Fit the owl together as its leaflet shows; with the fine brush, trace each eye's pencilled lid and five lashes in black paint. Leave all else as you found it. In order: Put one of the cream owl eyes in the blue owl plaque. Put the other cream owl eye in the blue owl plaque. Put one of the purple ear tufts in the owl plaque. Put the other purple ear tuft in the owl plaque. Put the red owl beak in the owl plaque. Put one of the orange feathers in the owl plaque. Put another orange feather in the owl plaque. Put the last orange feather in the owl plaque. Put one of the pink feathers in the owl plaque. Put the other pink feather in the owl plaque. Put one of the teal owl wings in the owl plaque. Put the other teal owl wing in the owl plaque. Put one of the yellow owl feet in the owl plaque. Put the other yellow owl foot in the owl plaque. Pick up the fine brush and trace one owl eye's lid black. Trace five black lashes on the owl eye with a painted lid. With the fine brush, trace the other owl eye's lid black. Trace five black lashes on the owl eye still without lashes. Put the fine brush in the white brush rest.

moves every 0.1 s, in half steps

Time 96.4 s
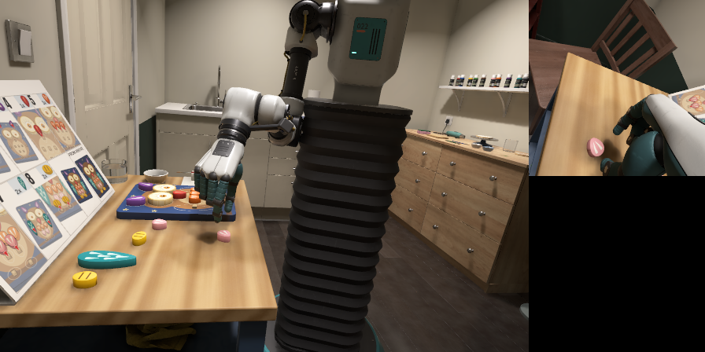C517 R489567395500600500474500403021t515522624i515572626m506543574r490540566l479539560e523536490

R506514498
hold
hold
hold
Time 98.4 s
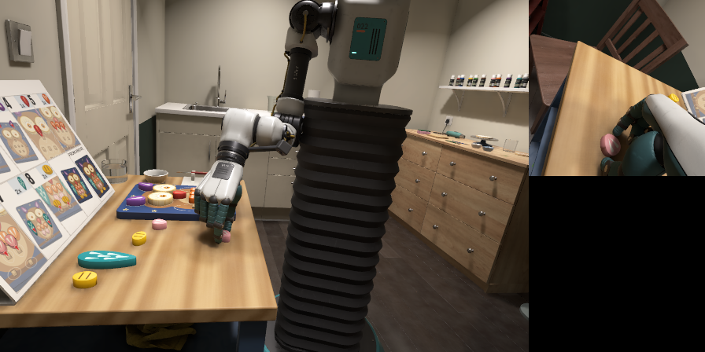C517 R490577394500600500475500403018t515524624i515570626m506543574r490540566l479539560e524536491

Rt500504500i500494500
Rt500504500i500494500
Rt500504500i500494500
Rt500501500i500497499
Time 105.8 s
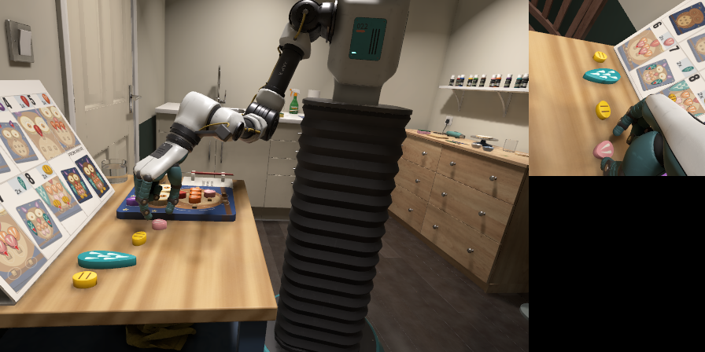C517 R456572400500600500435500424019t515523624i515571625m507544574r490540566l479539559e504532492

R502528500500498500500
R502514502
hold
R502498502
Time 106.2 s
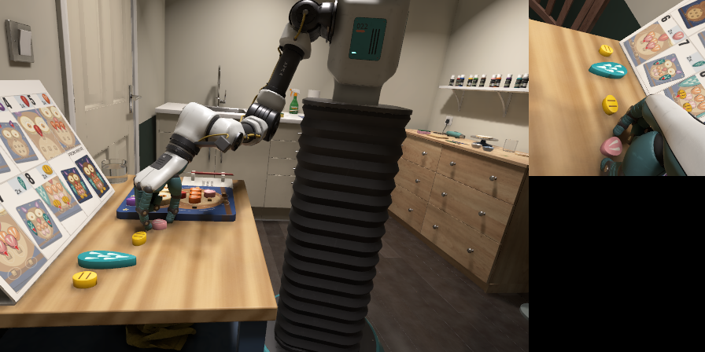C517 R456577400500600500436500423020t515523624i515571625m507544574r490540566l479539559e505532492

R502496500
hold
Rt501505500i500496500
hold
Rt500505500
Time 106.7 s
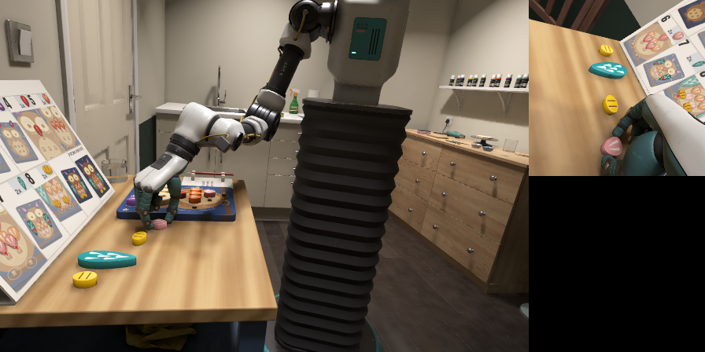C517 R456577400500600500436500423014t515527624i515568625m507544574r490540566l479539559e505532492

Rt500504500i500496500
Rt500503500i500496500
Rt500499500i500498500
Rt500503499i500497499
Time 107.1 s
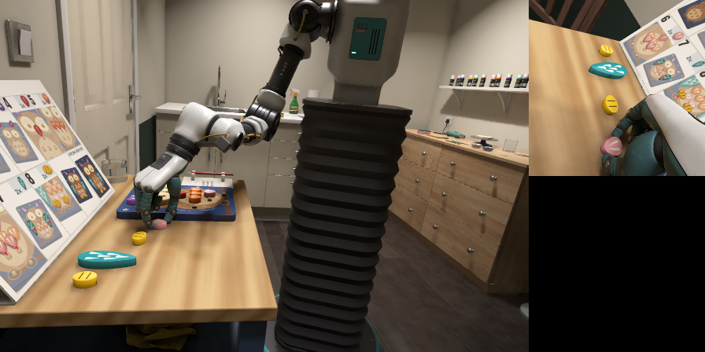C517 R456577400500600500436500423013t515528624i515566625m507544574r490540566l479539559e505532492

Rt501508498i501493498m500500497r500500497l500500497
R502484502t501509498
R502462502i501493498m500500497r500500497l501500497
R508444510t500508498m500500497r500500497l501501498
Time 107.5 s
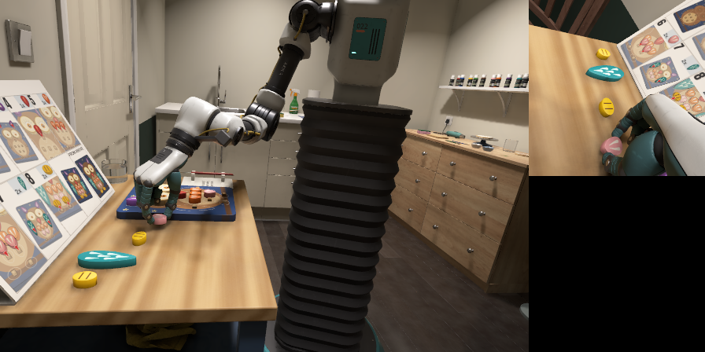C517 R456574400500600500436500423010t516529624i516565625m507544571r490540563l479539557e504532492

R519438527500496500500m500500497l501501498
R537452553500492500500m500500497r500500497l500500498
R550474577500490500500m500500497l500500498
R560492592500488500500m500500497r500501497l500500498
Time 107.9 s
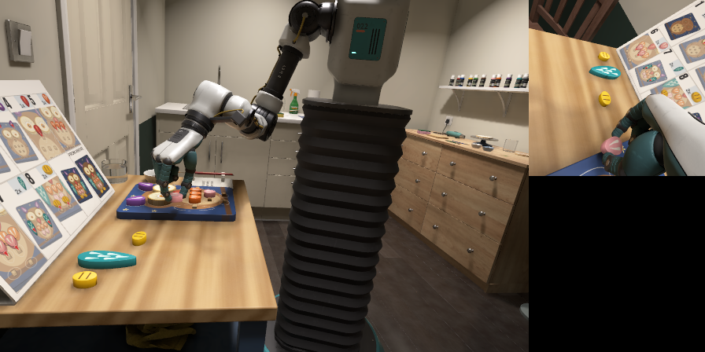C517 R463565412500600500440499420010t515530624i516566625m507544567r490540559l479540554e503534503

R561498596500488500500
R560500590500488500500m500500497r500501498l500501498
R556502582502488498500
R540508559502492498500
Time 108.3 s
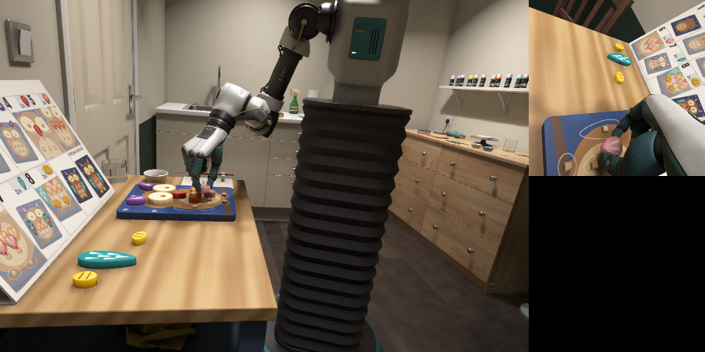C517 R473565428499600499446499416010t515530624i515566625m507544564r490541557l478541552e505534525

R523516533m500501499r500501499l500501499
R510518512500498500500
R504510500
Rr499502499
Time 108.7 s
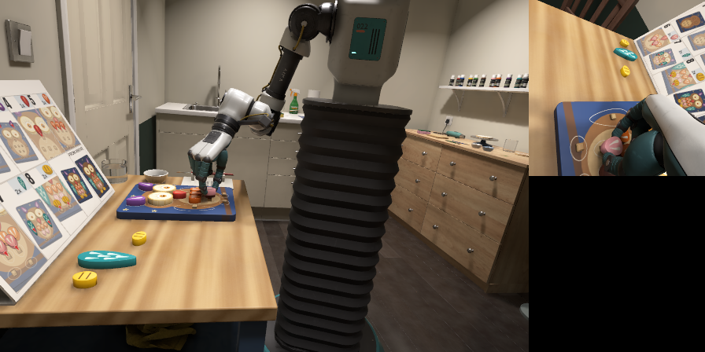C517 R476568433500600500448499415011t515530624i515566625m507545563r490542556l478542551e507534531

hold
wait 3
R500498498
R500498496
hold
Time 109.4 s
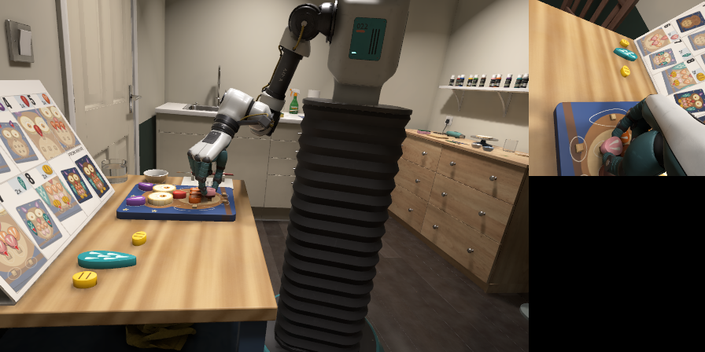C517 R476568432500600500448500415011t515530624i515566625m507545563r489543556l478542551e507534530

hold
hold
R504504498500494500500
R504510500500490500500
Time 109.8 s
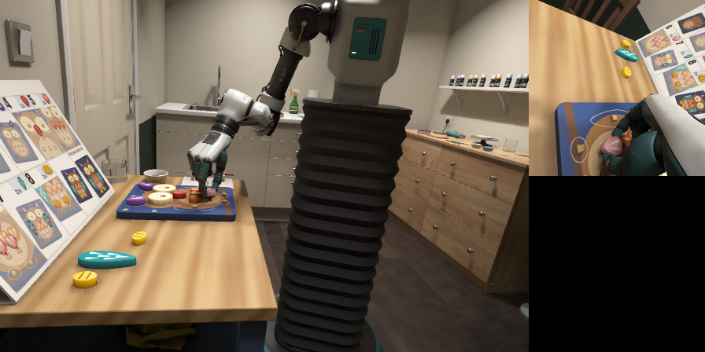C517 R476569432500600500450499413011t515530624i515566625m507545563r489543556l478542551e507534530

R502512500500490500500
R502510500
R502508498
R504506498
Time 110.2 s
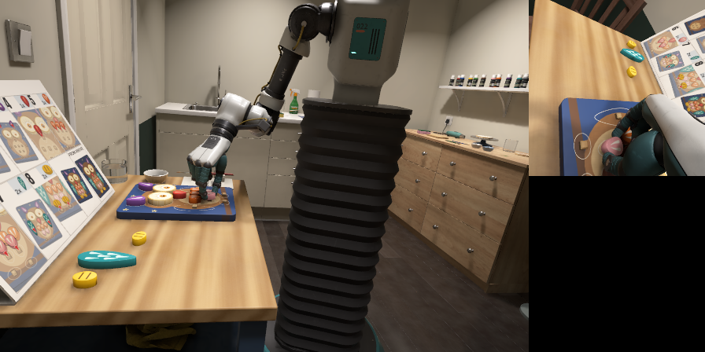C517 R476571432500600500453500412010t515530624i516565625m507545563r489543556l478542551e506533531

R502506498t500506499i501494499
Rt500504499i500496499m500499501r500499501l501499501
Rt501505499i501495499
R502502500t501504499i500496499m500500502r500499502
Rt501505499i500495499r500500501l500500501
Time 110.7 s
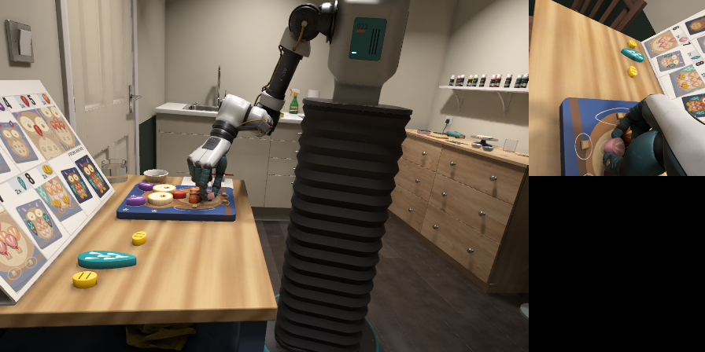C517 R476572432500600499453499412009t515530624i516565625m507544563r490542557l478541551e507534531

Rt501506499i500494499
Rm500500499r500501499
Rt501503499i501497499m500500499r500500499
Rt500499500i500500499m500500501r500499500
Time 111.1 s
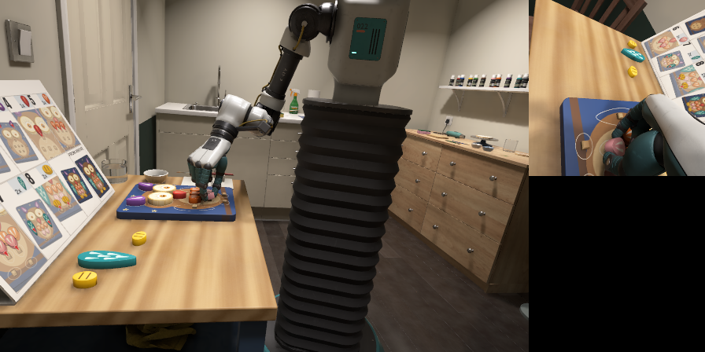C517 R476572432500600499453499412009t515531624i515565625m507545564r490543557l478541552e507534531

Rt500498500i500502500m500500501r500499500
Rt500497500i500502500
hold
Ri500501500
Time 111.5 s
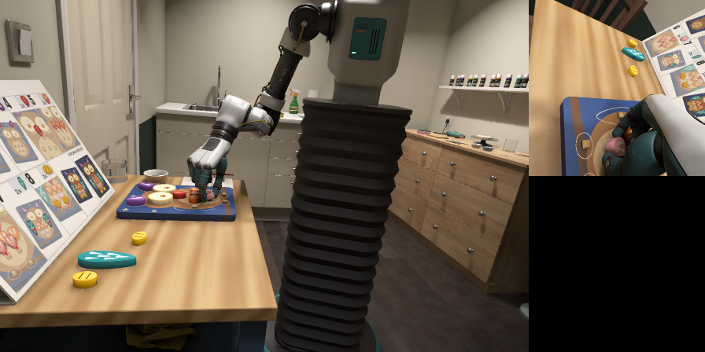C517 R476572432500600499453500412012t516528624i515567625m507545565r490542557l478541552e507534531

hold
Rt499499500i500499500
Ri500499500
hold
hold
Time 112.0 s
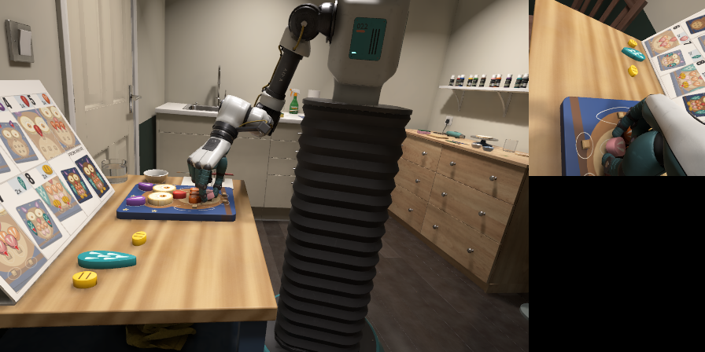C517 R476572432500600500453500412013t516528624i515567625m507545565r490542557l478541552e507534531

R498476500t499490500i500506500m500499503r500500503l500500502
R494454502t499488501m499499505r500499504l500500503
R484440510t498488501i500506501m499499507l501498505
R474442515t499495500m500500506r500498504l501499503
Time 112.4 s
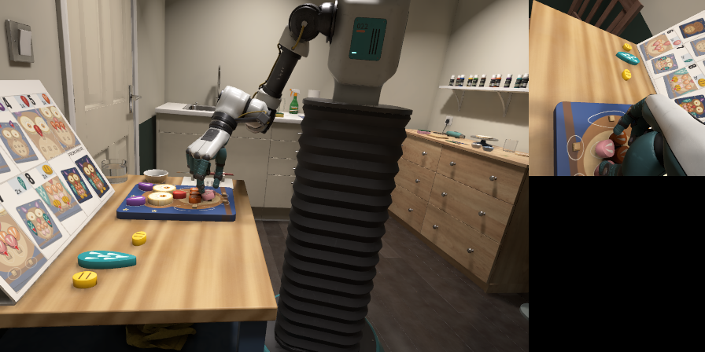C517 R475567433500600499453499412024t515519624i515572625m506544569r490541560l478541555e501531533

R474454515t500501500m500500504
R480468511t501503500r500500502l500500502
R490482506r500500502
Rt500502500
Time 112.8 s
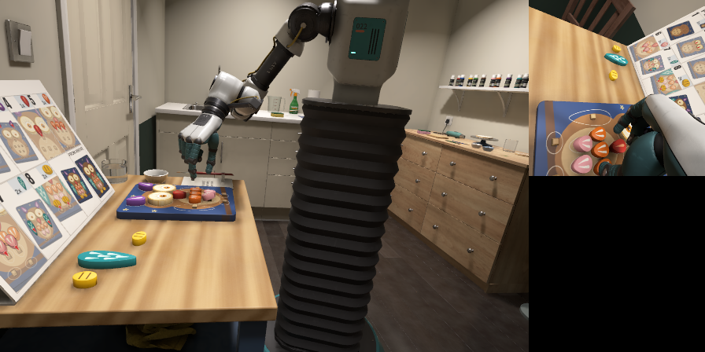C517 R470559436500600500453500412026t515518624i515574626m506543574r490540564l478540558e487523537

Rr500500502l501500501
Rr500501501
hold
R506504500m500500501l500499500
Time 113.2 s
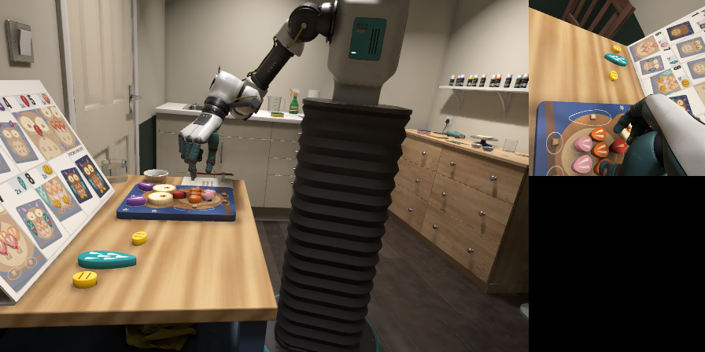C517 R470558436500600500453500412025t515519624i515574626m506543574r490540566l479540559e487522537

R518516504
R528526509
R534532511
R530530509
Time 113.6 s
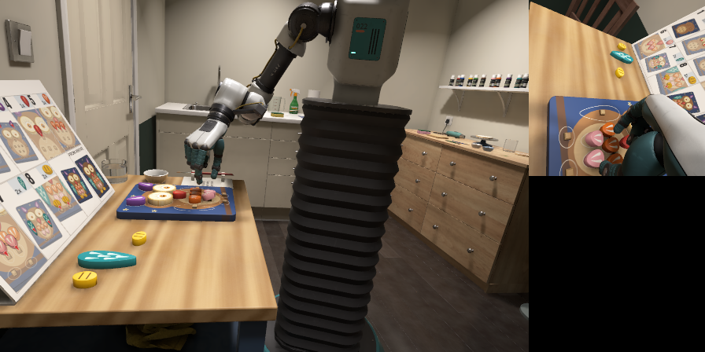C517 R474563438500600499453499412025t515519624i515574626m506543574r490540566l479539559e496527538

R518526504
R506516500
hold
hold
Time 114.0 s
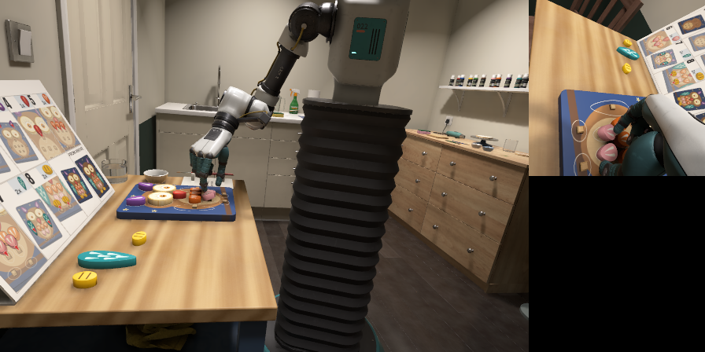C517 R476567438500600500453500412025t515519624i515574626m506543574r490540566l479539559e501529539

hold
hold
R504502498
R504506498
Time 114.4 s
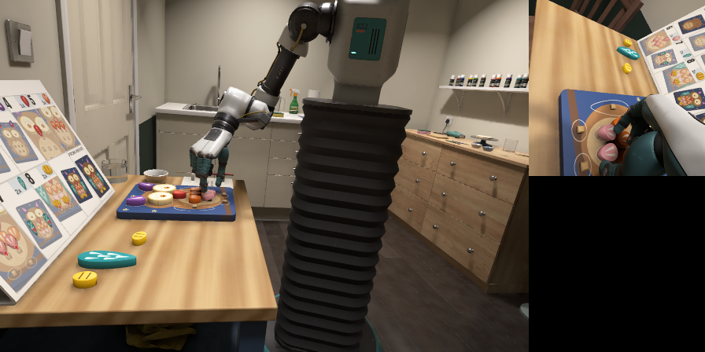C517 R476568438500600500453500412025t515519624i515574626m506543574r490540566l479539559e501529539

R506508498
R506504498
R508502498
R508502498
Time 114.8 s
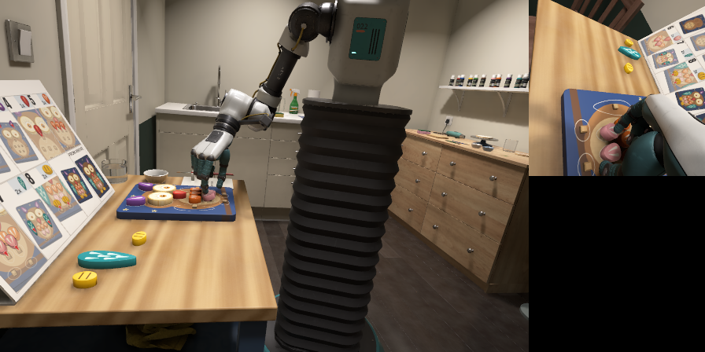C517 R477569438500600499453499412025t515519624i515575626m506543574r490540566l479539559e503530538

R510502498i500499499
R510504498
R506502498502500500500
R504500498
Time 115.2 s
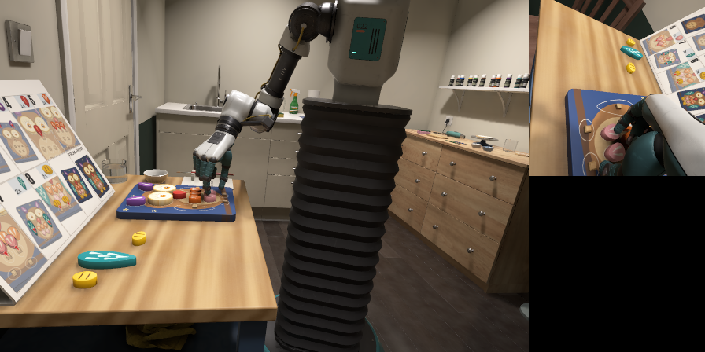C517 R478569438500600500453500412025t515519624i515574625m506543575r490540566l479539559e506531538

Ri500500501
hold
hold
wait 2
R502478498
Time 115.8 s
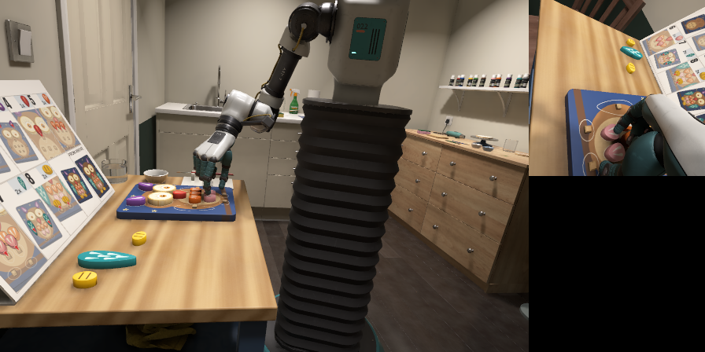C517 R479569438500600500453500412024t515519624i515574626m506543575r490540566l479539559e506532538

R498456500500504500500i500501500
R474446505498516500500
R446456515496532498500
R417474520496548496500
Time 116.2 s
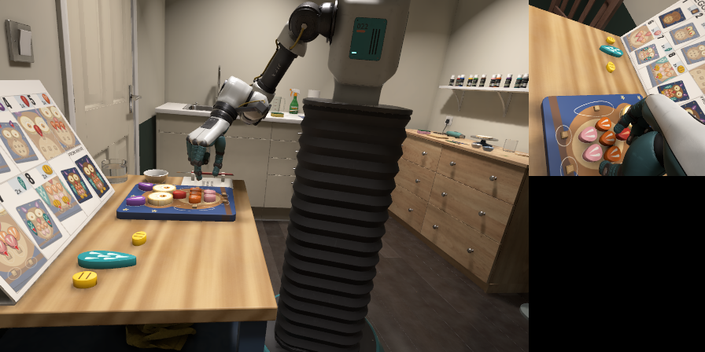C517 R471560440501600498440499420025t515519624i515575626m506543575r490540566l479539559e495526540

R401488523494558496500
R393496527494564498500i500499500
R395498525492564498500
R395496525492564498500
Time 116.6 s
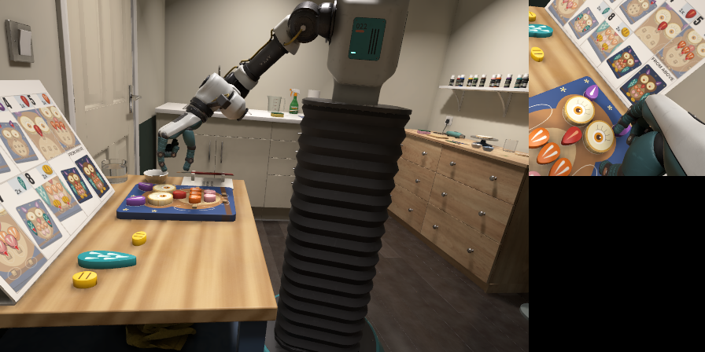C517 R452560445501600494414498449025t515519624i515574626m506543575r490540566l479539559e477512542

R395496525494560498500
R395498527494554498500
R393498527494548498500
R395498527496538498500
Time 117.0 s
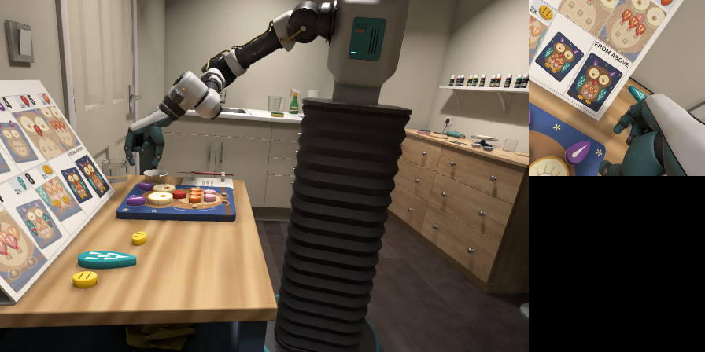C517 R427560451500599488401499488025t515519624i515574626m506543575r490540566l479539559e465498539

R393496527498530498500
R393496527498520500500
R393496527498514500500
R393496527498512500500
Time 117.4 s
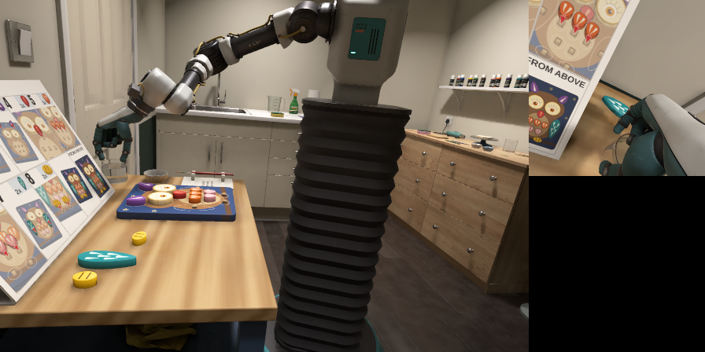C517 R405560456500599487400500502025t515519624i515574626m506543575r490540566l479539559e458487536

R395494527500512500500
R395496527500512502500
R399502527500510502500
R423520520500508500500
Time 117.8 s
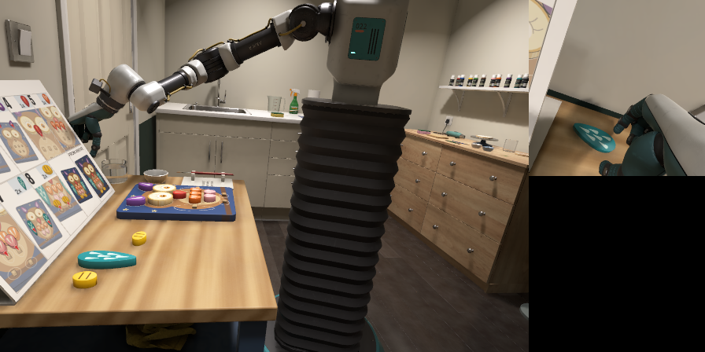C517 R383560462499599486400500510024t515519624i515574626m506543575r490540566l479539559e459493530

R452538513500506500500
R480544503
R496536500
R504518498
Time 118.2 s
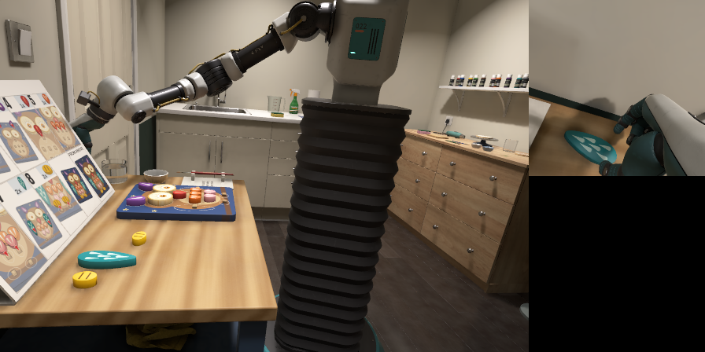C517 R378568463499599486401501512024t515519624i515574626m506543575r490540566l479539559e463503520

hold
R504496500
hold
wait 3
R504494502
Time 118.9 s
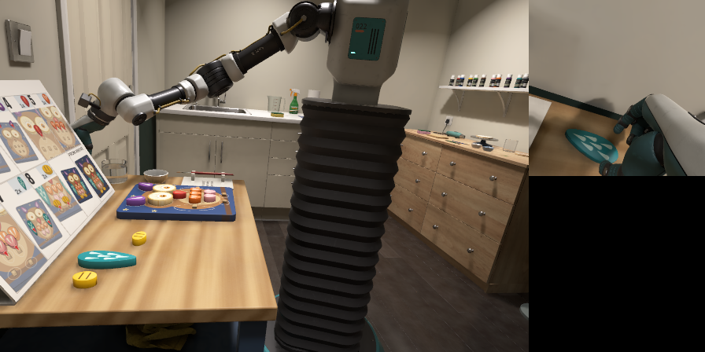C517 R378569462499599486401500512024t515519624i515574626m506543575r490540566l479539559e464504520

hold
hold
hold
R502508500
